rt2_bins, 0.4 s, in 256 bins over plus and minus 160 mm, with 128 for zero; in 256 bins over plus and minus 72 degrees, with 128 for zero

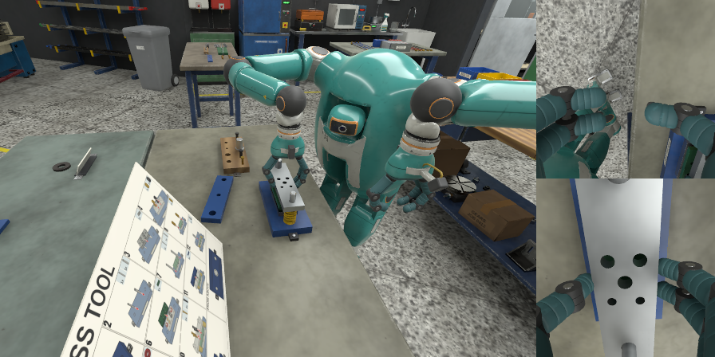R 400 43 98, 0 1 -100, -90 44 0, 52, tips 0 -35 145, 12 34 146, -12 34 146. L 347 330 175, 0 0 -100, 89 -45 0, 30, tips 0 24 130, 12 -23 131, -12 -23 131. Base. Camera 834 517 553, -51 -65 -57, -80 60 3

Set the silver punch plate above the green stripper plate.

0 128 126 137 128 128 128 122 128 121 128 128 135 128 128 135 128 128 128 128 128 128 128 194 128 128 128 128 128 128 128 128 128 128 128 128
